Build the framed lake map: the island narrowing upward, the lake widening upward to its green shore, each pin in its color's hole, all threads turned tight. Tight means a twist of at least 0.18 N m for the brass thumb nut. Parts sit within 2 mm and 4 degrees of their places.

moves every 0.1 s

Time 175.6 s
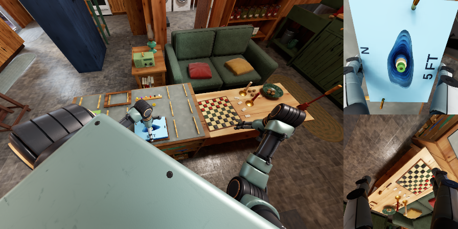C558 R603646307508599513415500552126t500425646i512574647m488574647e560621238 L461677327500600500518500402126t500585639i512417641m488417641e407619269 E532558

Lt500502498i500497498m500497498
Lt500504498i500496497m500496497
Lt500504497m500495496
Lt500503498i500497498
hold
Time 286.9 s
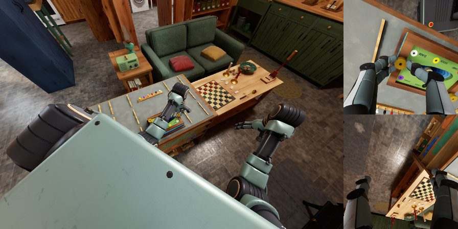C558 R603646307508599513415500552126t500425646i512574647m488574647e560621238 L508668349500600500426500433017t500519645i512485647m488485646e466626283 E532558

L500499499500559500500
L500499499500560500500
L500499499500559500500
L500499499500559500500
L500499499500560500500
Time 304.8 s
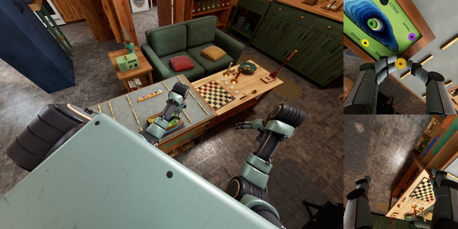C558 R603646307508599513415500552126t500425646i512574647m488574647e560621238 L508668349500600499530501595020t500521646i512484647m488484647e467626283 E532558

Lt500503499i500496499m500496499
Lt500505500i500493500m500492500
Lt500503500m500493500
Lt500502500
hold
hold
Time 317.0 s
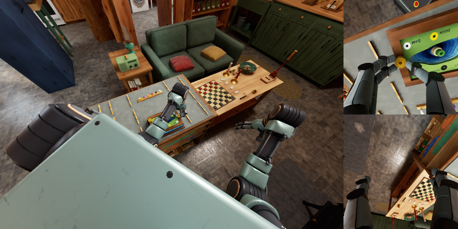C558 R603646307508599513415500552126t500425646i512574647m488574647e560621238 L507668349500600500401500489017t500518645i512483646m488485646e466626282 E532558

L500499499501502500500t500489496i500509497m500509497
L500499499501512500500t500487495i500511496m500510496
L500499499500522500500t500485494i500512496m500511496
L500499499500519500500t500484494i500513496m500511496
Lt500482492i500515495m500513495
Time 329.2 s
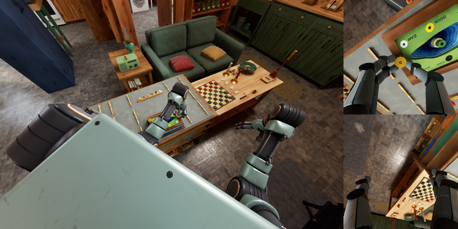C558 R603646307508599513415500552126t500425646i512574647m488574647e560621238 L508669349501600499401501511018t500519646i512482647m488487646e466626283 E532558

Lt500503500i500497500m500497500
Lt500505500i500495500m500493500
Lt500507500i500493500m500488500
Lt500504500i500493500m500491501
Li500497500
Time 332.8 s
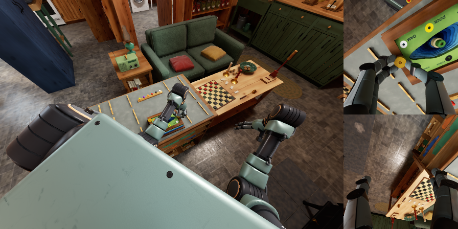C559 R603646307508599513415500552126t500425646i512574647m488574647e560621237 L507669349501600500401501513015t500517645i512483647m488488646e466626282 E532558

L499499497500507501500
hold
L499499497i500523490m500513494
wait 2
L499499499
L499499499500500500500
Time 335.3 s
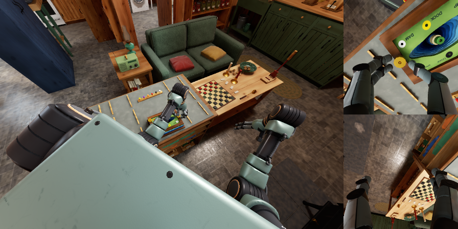C558 R603646307508599513415500552126t500425646i512574647m488574647e560621238 L507669349500600500402500518034t500525645i512474646m488475646e466626283 E532558

L500498497500469500500
L499498497500476500500
L499499498
hold
hold
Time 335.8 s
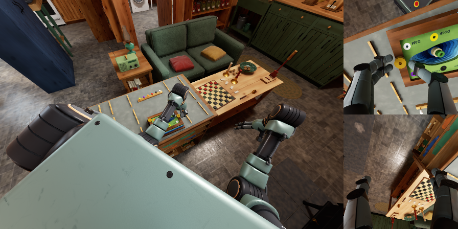C558 R603646307508599513415500552126t500425646i512574647m488574647e560621238 L507669348500600500401500488033t500525645i512475646m488476646e466626282 E532558

hold
Lt500496500i500504500m500504500
hold
Li500504500m500504500
Lt500496500i500504500m500504500
Lt500496500i500504500m500504500
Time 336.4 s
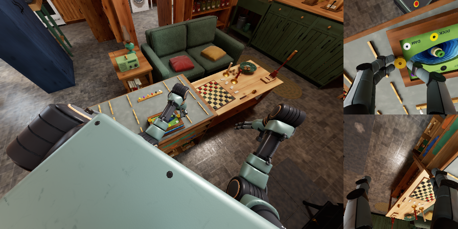C558 R603646307508599513415500552126t500425646i512574647m488574647e560621238 L507669348500600500401500488023t500520645i512480646m488480646e466626282 E532558

Li500504500m500504500
Lt500499500i500504500m500504500
Lt500501500i500500501m500504500
Lt500499500i500501500m500499500
Lt500490497i500507497m500506498
Lt500482492i500514494m500512495
Lt500486495i500510497m500510497
L500499499500503500500t500486494i500511496m500510496
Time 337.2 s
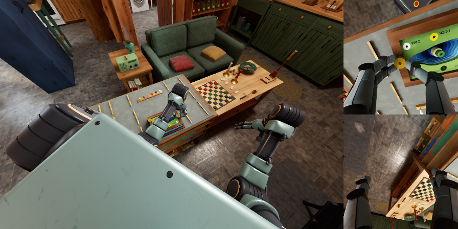C558 R603646307508599513415500552126t500425646i512574647m488574647e560621238 L507669348500600500401500489016t500517645i512483646m488485646e466626282 E532558

L500498499500514500500t500485494i500512496m500511496
L500499500500522500500
L500499500500517500500
Lt500483493i500514495m500511496
Lt500480491i500517493m500512495
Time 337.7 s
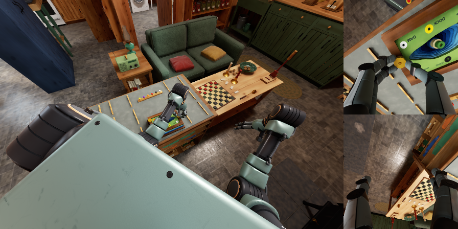C558 R603646307508599513415500552126t500425646i512574647m488574647e560621238 L507669349500600500401500510016t500517645i512483646m488486645e466626282 E532558

Lt500478490i500519492m500514494
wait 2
L500498498500505500500
L500498498500509500500
L500499498500507500500
hold
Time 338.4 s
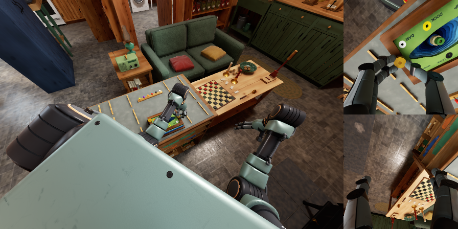C559 R603646307508599513415500552126t500425646i512574647m488574647e560621237 L507669349500600500402500518015t500517645i512482646m488487645e466626282 E532558

hold
hold
hold
L500499499
hold
Lm500511495
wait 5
Lt500485493i500514495m500508497
Lt500495498i500504499m500502499
Lt500501500i500499500m500499500
Lt500502500i500498500m500498500
Lt500503500i500497500m500497500
Lt500504500i500496500m500495500
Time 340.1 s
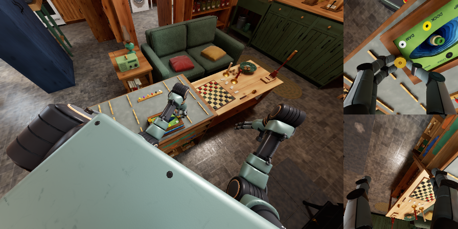C558 R603646307508599513415500552126t500425646i512574647m488574647e560621238 L507669349500600500402500518021t500520645i512479647m488485645e466626283 E532558

Lt500506500i500495500m500491501
Li500497500m500492501
hold
hold
L499499500500496500500
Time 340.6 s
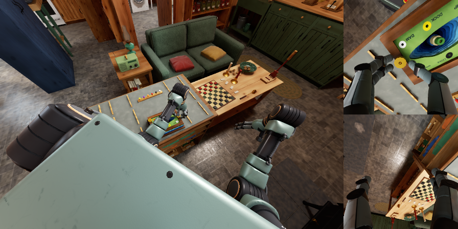C558 R603646307508599513415500552126t500425646i512574647m488574647e560621238 L507669349500600500402500518032t500526645i512476647m488476646e466626283 E532558

L499499499500482500500
L499498498501471500500
L500498497501478499500
L500499498t500500501
L499500499500499500500
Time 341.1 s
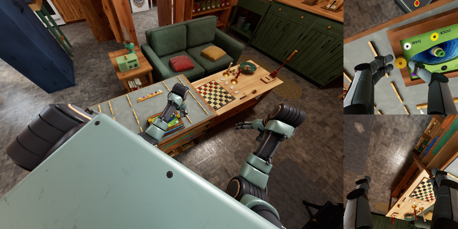C558 R603646307508599513415500552126t500425646i512574647m488574647e560621238 L507669349501600500401501489033t500526645i512476647m488476646e466626282 E532558

hold
hold
Lt500498500i500501500
Lt500494500i500505500m500504500
hold
Lt500494500i500505500m500504500
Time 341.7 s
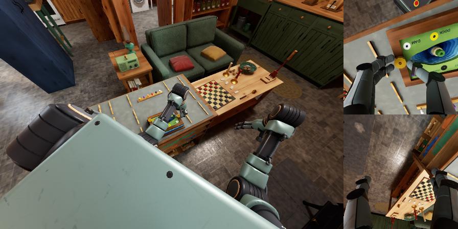C558 R603646307508599513415500552126t500425646i512574647m488574647e560621238 L507669349500600500401500489024t500521646i512480647m488479646e466626282 E532558

Lt500494500i500505500m500504500
Lt500494500i500505500m500504500
Lt500499499i500506499m500504500
Lt500500499i500500499m500504500
Lm500505500
Lt500497499i500502499m500500499
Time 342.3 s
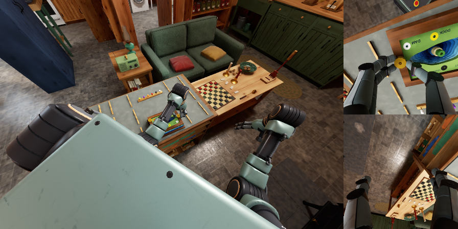C558 R603646307508599513415500552126t500425646i512574647m488574647e560621238 L507669349500600500401500489020t500520646i512482646m488484647e466626282 E532558

Lt500488496i500510498m500506498
Lt500481492i500515495m500511495
Lt500481492
L500498499500508500500i500514495m500511496
L500498499500520500500t500483493
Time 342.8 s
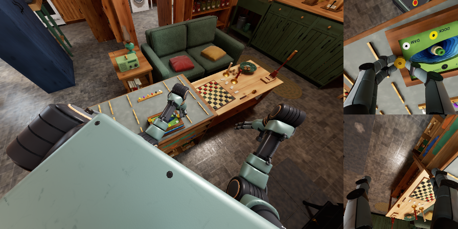C558 R603646307508599513415500552126t500425646i512574647m488574647e560621238 L507669348500600500400500496016t500517645i512483647m488485646e466626282 E532558

L500498499500521500500
L500498499500512500500t500481492i500516494m500512496
Lt500479490i500519492m500513494
Lt500476489i500521491m500514494
hold
hold
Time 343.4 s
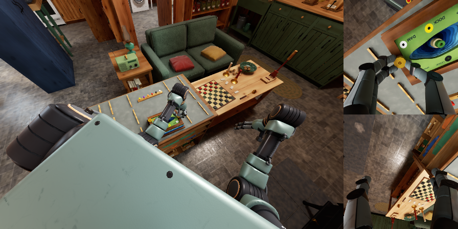C559 R603646307508599513415500552126t500425646i512574647m488574647e560621237 L507669349500600500401500511015t500517645i512482647m488487645e466626282 E532558

L500499498500505500500
L500499498500508500500
L500498498500507500500
hold
hold
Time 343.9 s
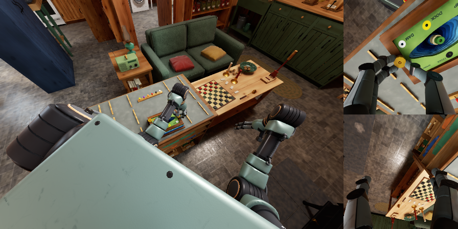C559 R603646307508599513415500552126t500425646i512574647m488574647e560621237 L507669349500600500402500519016t500517645i512481647m488487646e466626282 E532558

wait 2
Lt500488495i500512496m500506498
Lt500501500i500501500m500501500
Lt500502500i500499500m500499500
Lt500502500i500497500m500497500
Lt500503500i500496500m500496500
Lt500506500i500494500m500491500
Lt500507499i500496499m500490500
Lt500504500
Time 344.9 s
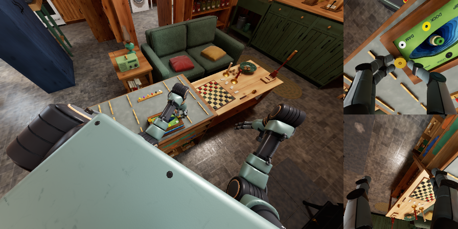C558 R603646307508599513415500552126t500425646i512574647m488574647e560621238 L507668349500600500402500519030t500524645i512476647m488479646e466626282 E532558

Lm500497501
hold
L500499499500488500500
L500498499500467500500
L500498499500450500500
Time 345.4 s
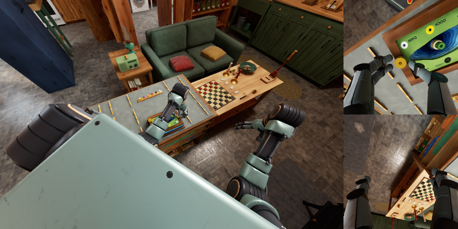C558 R603646307508599513415500552126t500425646i512574647m488574647e560621238 L507668349500600500400500499033t500526646i512475646m488476647e466626282 E532558

L500498499500444500500
L500499499500443500500
L500499499500444500500
L500499499500443500500
L500499498500444500500
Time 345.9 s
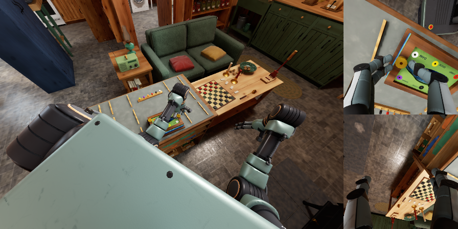C558 R603646307508599513415500552126t500425646i512574647m488574647e560621238 L508668348500600500445500417033t500526646i512475646m488476647e467626282 E532558

L500499499501443500500
L499499499501444500500
L499499499500442500500
L499499499500444500500
L500499500500444500500
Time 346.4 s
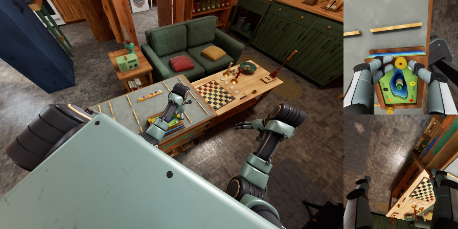C558 R603646307508599513415500552126t500425646i512574647m488574647e560621238 L508668348500600500541500409033t500526646i512475646m488476647e467626282 E532558

L500499500500444500500
L500499499500443500500
L500499499500443500500
L500499500500444500500
L500499500500443500500
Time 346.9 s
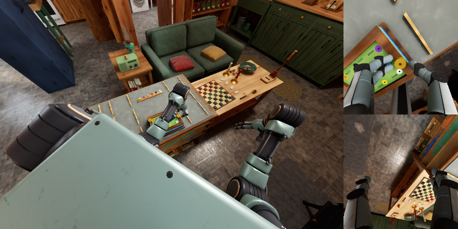C558 R603646307508599513415500552126t500425646i512574647m488574647e560621238 L508668349500600500599500484033t500526646i512475646m488476647e467626282 E532558

L499499500500443500500
L499500500500443500500
L499500500500455500500
L500500499500476500500
hold
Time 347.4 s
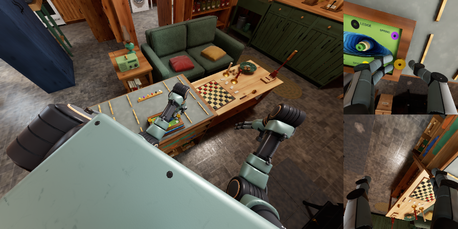C558 R603646307508599513415500552126t500425646i512574647m488574647e560621238 L508669349500600499580500560033t500526646i512475646m488476647e467626283 E532558

hold
hold
hold
L500499498
L500499497t500496500i500504500m500505500
Lt500495500m500506500
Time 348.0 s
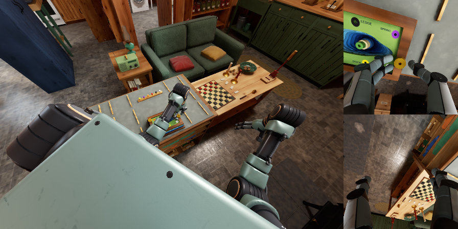C558 R603646307508599513415500552126t500425646i512574647m488574647e560621238 L508669348500600499580501560030t500524646i512477646m488478647e467626282 E532558

Lt500495500i500504500
Lt500495500i500504500m500506500
Lt500495500i500504500m500506500
Lt500495500i500504500m500506500
Lt500500499i500504501m500501500
Lt500501499i500504500
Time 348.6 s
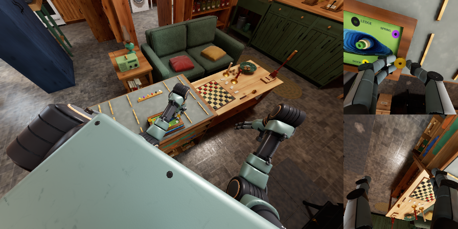C558 R603646307508599513415500552126t500425646i512574647m488574647e560621238 L508669348500600499580501560020t500519646i512482647m488484648e467626282 E532558

Lt500493498i500503499m500506498
Lt500483494i500509496m500513495
Lt500480492i500511495m500516494
hold
L499499499500502500500t500483493i500511496
L499499499500512500500t500483493
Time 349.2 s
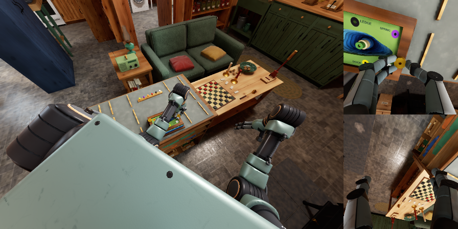C558 R603646307508599513415500552126t500425646i512574647m488574647e560621238 L508669348500600499581501558016t500517645i512483646m488485647e467626282 E532558

L499499499501522500500i500512495
L499499499501518500500t500481492i500513495m500516494
Lt500479490i500515494m500517493
Lt500476489i500518493m500518492
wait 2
Lt500488495i500509497m500509497
Lt500501500i500501500m500500501
Lt500502500i500499500m500498500
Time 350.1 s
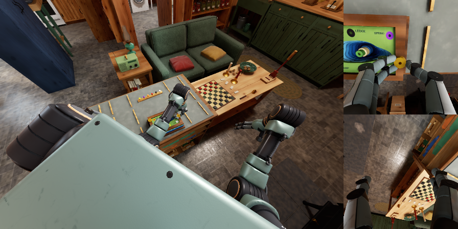C558 R603646307508599513415500552126t500425646i512574647m488574647e560621238 L508669348500600500591500541018t500519646i512482647m488486647e467626282 E532558

L499499500t500502500i500497500m500497500
Lt500503500i500496500m500496500
Lt500506500i500493500m500490500
Lt500506500i500496500m500490499
Lt500504500m500494499
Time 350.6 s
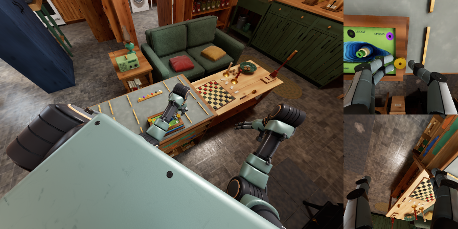C558 R603646307508599513415500552126t500425646i512574647m488574647e560621238 L508669348500600500591500541032t500525646i512476647m488476647e467626282 E532558

Lt500501500
hold
L500499499500497500500
L499499500500492500500
L499499500500487500500
L499499500500484500500
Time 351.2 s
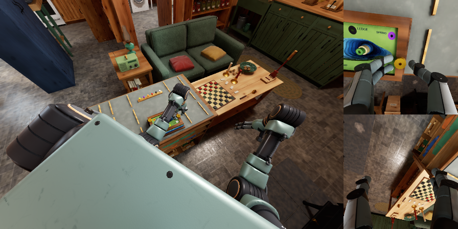C558 R603646307508599513415500552126t500425646i512574647m488574647e560621238 L508669348500600500587500550033t500526646i512476647m488475646e467626282 E532558

L499499500500487500500
hold
hold
hold
L499499500500497500500
